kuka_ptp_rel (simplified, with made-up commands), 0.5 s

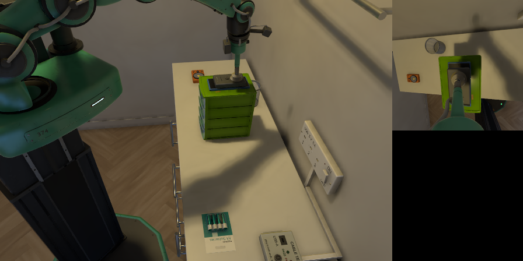R joints -73 63 10 47 9 51 -159, 215 625 1043, -6 19 -98, 73 -66 -18, 40. Torso joints 915. Camera 659 -143 1610, -46 56 -69, 77 63 -1

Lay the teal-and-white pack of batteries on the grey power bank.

PTP_REL {A1 2.75, A2 -22.49, A3 11.40, A4 23.15, A5 0.55, A6 -18.64, A7 3.31}
